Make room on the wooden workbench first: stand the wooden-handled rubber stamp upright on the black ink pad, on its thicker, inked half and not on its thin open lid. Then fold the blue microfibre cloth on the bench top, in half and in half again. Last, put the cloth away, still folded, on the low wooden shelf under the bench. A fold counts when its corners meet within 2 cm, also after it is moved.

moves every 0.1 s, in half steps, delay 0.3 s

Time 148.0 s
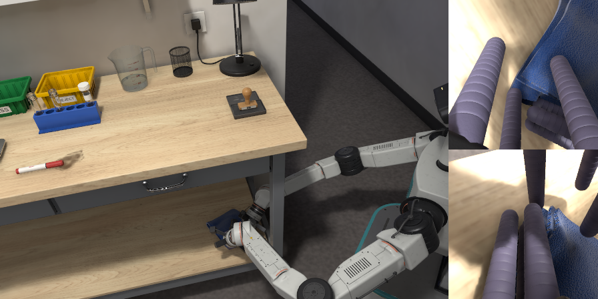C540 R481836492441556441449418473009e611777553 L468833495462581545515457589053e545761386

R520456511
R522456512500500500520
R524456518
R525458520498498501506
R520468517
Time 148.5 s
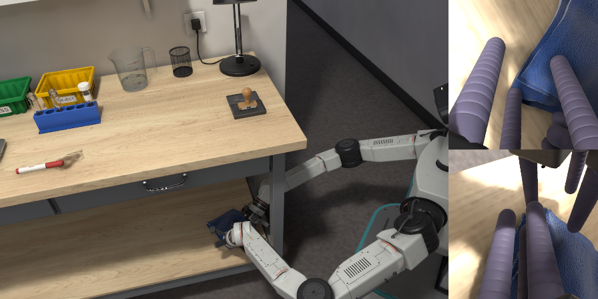C540 R485828494441556442449418473020e613774562 L468833495462581545515457589052e545761386

R511478509
R506486505
hold
hold
hold
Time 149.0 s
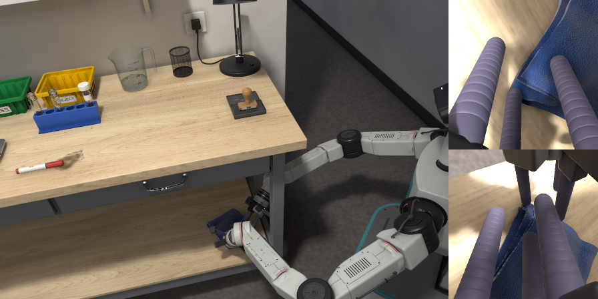C540 R489820498441556441449418473035e617769572 L468833495462581545515457589052e545761386

R502498499
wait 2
Re496498499 Le499510502
Re496500501 L500496500e500516500
Re497508503 Le500518500
R500494500e497512503 Le498518499
R502494499e497514505 Le498522499
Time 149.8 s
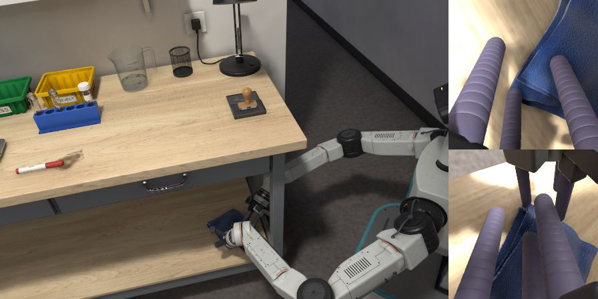C540 R490820498441556441449418473035e617768573 L468833495461581545515457589053e545761386

Re497516505 Le498524499
Re497518505 Le498528499
Re497520505 Le498530499
R500496500500500500500e497520503 Le498530499
Re497520503 Le498532501
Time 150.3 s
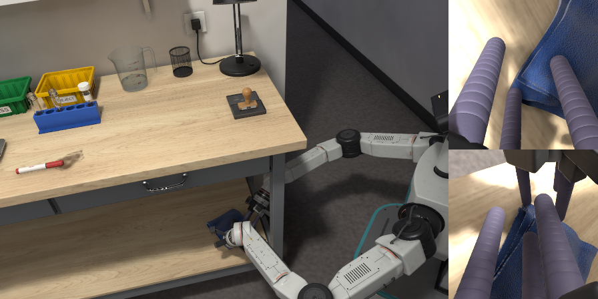C540 R490819498441556441449418473035e616771575 L468833495461581545515457589053e545766385

Re497520503 Le498532501
Re499522502 Le498530501
Re499520502 Le498530501
Re498518501 Le498528501
Re498518501 Le497526503
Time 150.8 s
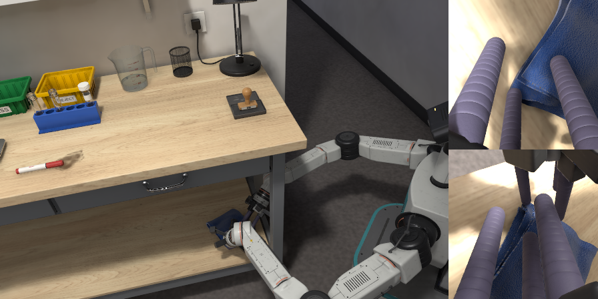C540 R489820498441556441449418473035e616776577 L468833495461581545515457589053e545774384

Re498516501 Le497524503
R502500499e498516501 L501500502e499520502
Re498512499 Le499516502
hold
hold
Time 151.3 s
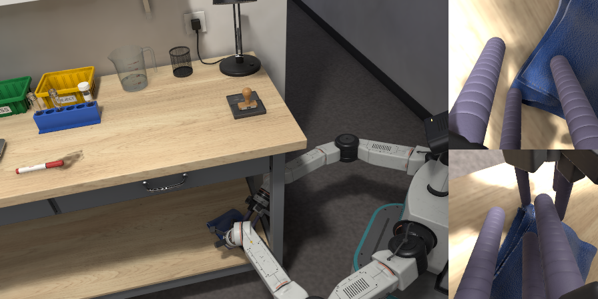C540 R489819498441556441449418473035e615780578 L468833495461581545515457589052e545781383

hold
L502500499
hold
hold
R492498509502504499500 L501498504503510497505
R479500521502508499497 L500496506509522495509
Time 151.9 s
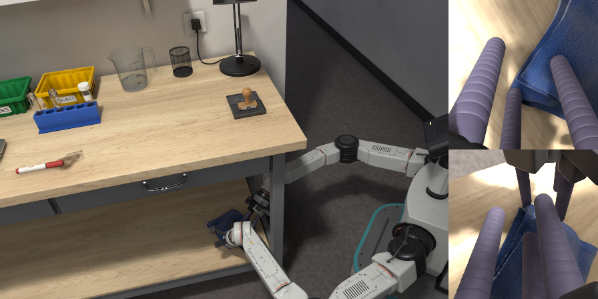C540 R490819498441556441449418473035e615781578 L468833495461581545515457589052e545783383

R460500535504516501500 L500494508511528495500
R444502550506524500495 L502498508511528495504
R431498561509530501500 L502496508513528494500e498516507
R425500571511532501500 L504496507513528494505e494522514
R427504575511534501500 L504496507511528495500
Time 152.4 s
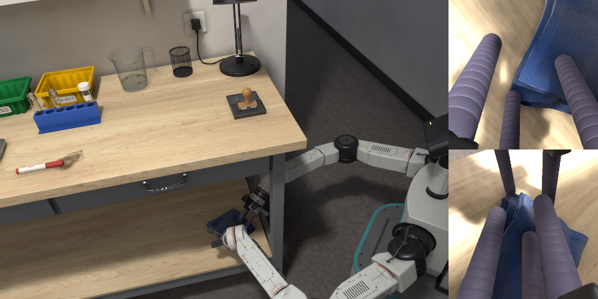C540 R483820504437557448446419476030e614779576 L468832496472579555527451583065e545783383

R430504580511534501496 L504498507511526495500
R440506577511532501500 L502498506507516496500
R452506569509530501500
R467504550507522502500
R480500529505512503500
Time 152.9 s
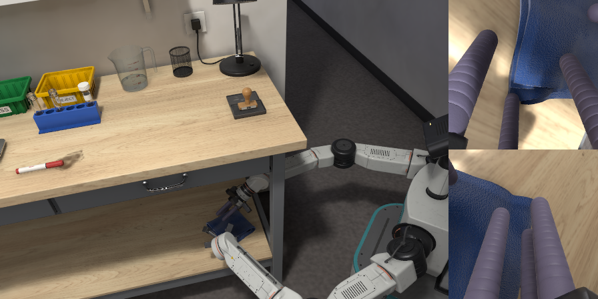C540 R463822524425561474440421485026e607775564 L468832498492573567543441569070e544787386

R491498513502506501500
hold
R502498499
hold
hold
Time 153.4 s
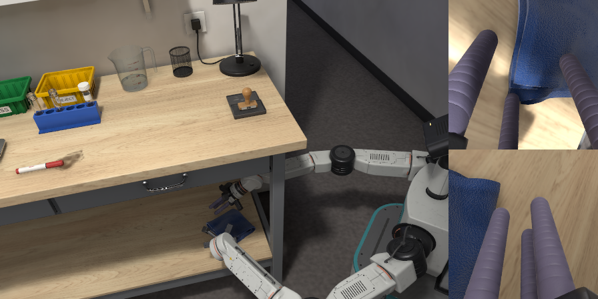C540 R457823533422562487439421490026e604775553 L468832498493573568543441568070e543787387

hold
hold
R504498499
hold
R502498501
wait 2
R501500502499498504496
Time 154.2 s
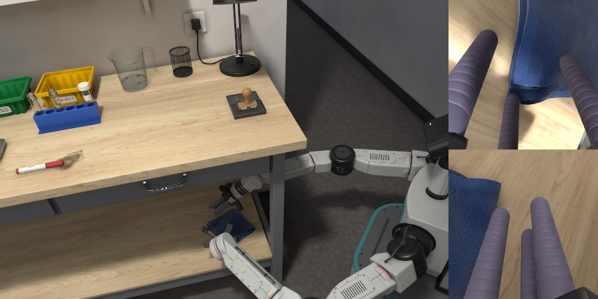C540 R457823533422561487439421490026e604775553 L468832498493573568543441569070e543787387

R497504505499496509486
R492512509496490516500
R490518509494488523483
R491528513496490522500
R494534508497492518500
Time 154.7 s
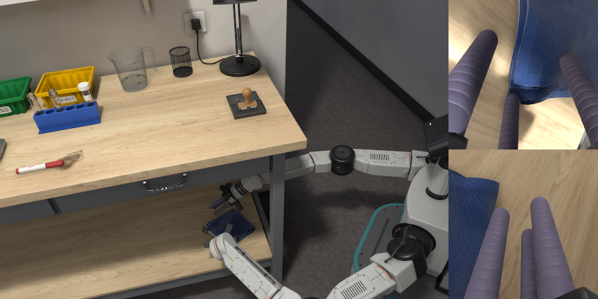C540 R456824534421559486442419490025e604777554 L468832498493573568543441569070e543787387

R501538502
R507536496
R511518488
R513504488
R515496487
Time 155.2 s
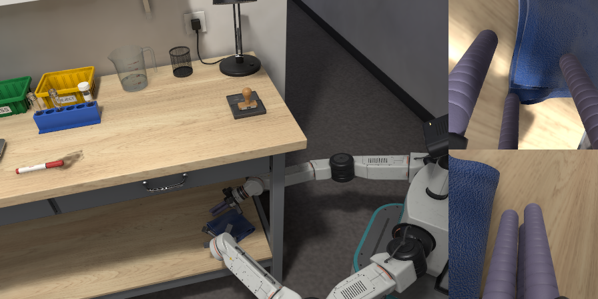C540 R454833536414546477456411488009e606790555 L468832498493573568543441569070e543787387

R514496490
R508496493500498500500
hold
hold
hold
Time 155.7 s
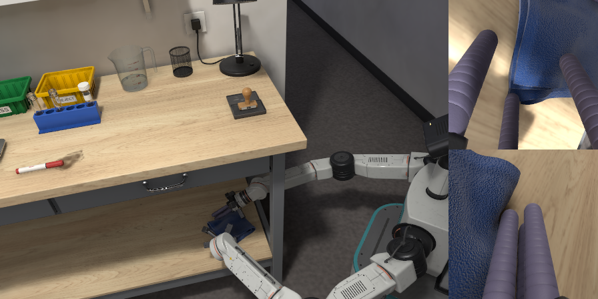C540 R456835533414545477456411488009e608790560 L468832498493573568543441569070e543787387

R502486499 L498496499503490497505
R502472499 L493494498508480493510
R501456498499498498500 L491494497510478493500
R499450490497496497503 L490494495508478493514
R500464466495490491500 L489496493508476493500
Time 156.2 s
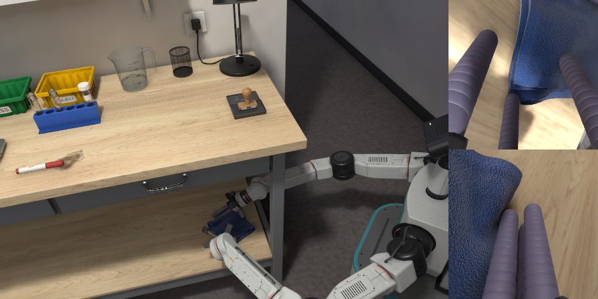C540 R457835532414546477456411488009e608790560 L468831498492573568540440569070e544787386

R504488444493486485500 L489498493508476493506
R506504444493486485500 L489496493508478493500
R506514458495488489500 L491500492508478493505
R504522478498494492497 L491498492508476493500
R504524493499498498500 L491500492508478493500
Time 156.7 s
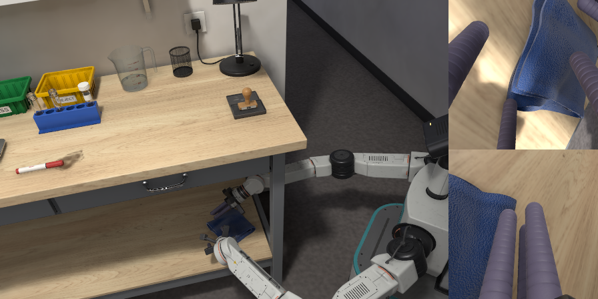C540 R456826525419550469451414488012e605785556 L465830496481568571520432570091e546786381

R504522499 L494498495505488496500
R502518501500500500513 L498498499502496499500
R503504495502500501500 L500498500
R503494491507500502528
R504490486507500502500
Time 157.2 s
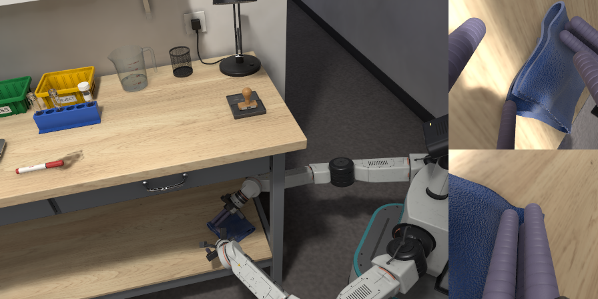C540 R457832520424554463447416487009e603787546 L463830494473564572502426567096e548785378

R505490484505500503516
R504490486
R505490482502500501517
R505490482
R504490484502500501515
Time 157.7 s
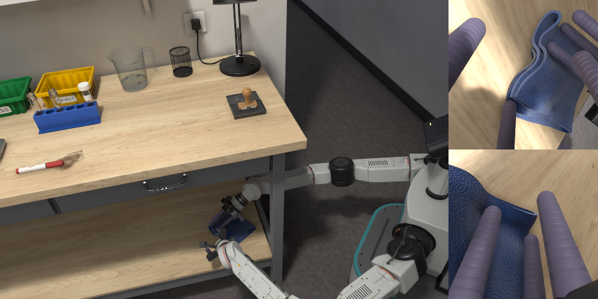C540 R457832517423554466448416483053e603787547 L463830494473564572502426567096e548785378

R504490486
R504490484500500500512
R502492487
R505492488
R504494493502500501500
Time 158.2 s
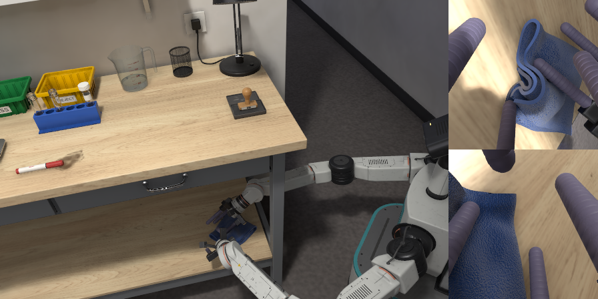C540 R457830512423554467449416481084e603785549 L463830494473564572502426567096e548785378

hold
hold
hold
hold
R502498506498502501497
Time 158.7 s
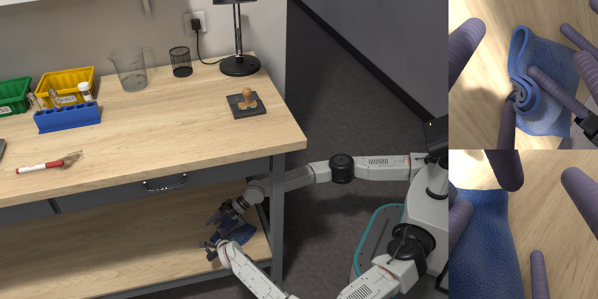C540 R458829510423555467449416481096e603784548 L463830494473564572502426567096e548785378

R501498510501502502492
R500498513501502502500
R500498513501504502489
R500500515503506503500
R500498515503504503494
R499498517501504504500
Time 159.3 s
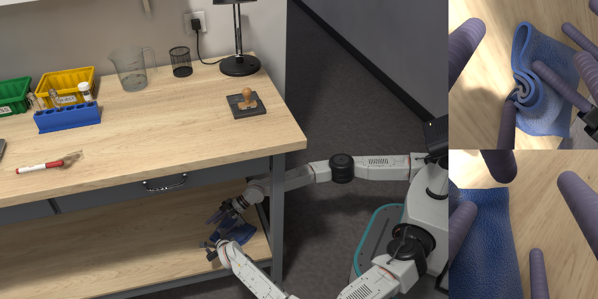C540 R457829512422554468449416482084e603784549 L463830494473564572502426567096e548785378

R498498520503506503494
R500498519503506503500
R500498519503504503494
R500500519503504503500
R498498515503504503500
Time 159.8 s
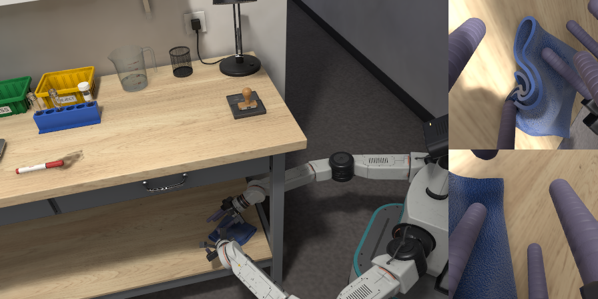C540 R456830517419552474451415482071e604784552 L463830494473564572502426567096e548785378

hold
hold
R502496499
hold
hold
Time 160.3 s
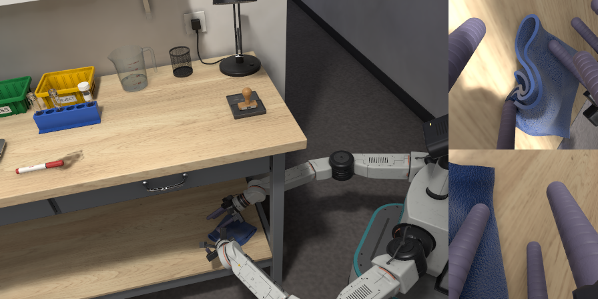C540 R456830521417551477452414481065e604784553 L463830494473564572502426567096e548785378

R502486499
R503476497500500500495
R501466491498500501500
R498464480494498502483
R497482461486496502500
R496504451484494503500
R497522463488494502500
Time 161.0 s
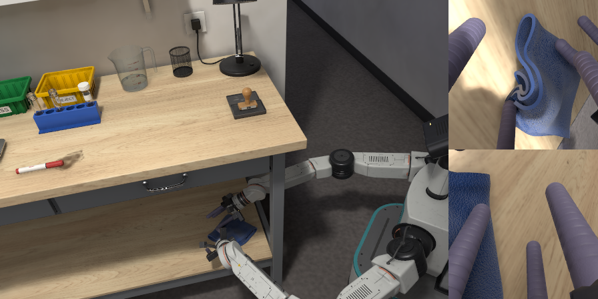C540 R455826520417551477452414482060e604781554 L463830494473564572502426567096e548785378

R499526482
R501528496
R501524498499500502497
R502520501
R504518501500500500500
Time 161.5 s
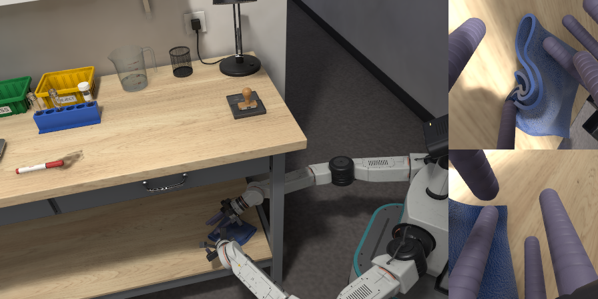C540 R454828511418547469454412489048e603786546 L463830494473564572502426567096e548785378

R505510496500500500491
R508504493500500500481
R508504493
R508502491500500500490
R510502491
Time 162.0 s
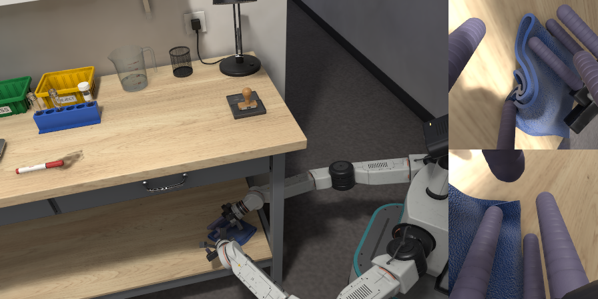C540 R454834510417547468454412489036e603790544 L463830494473564572502426567096e548785378

R510502491500500500493
R508502491
R506502492500500500491
R505500496
R506500498502500501500
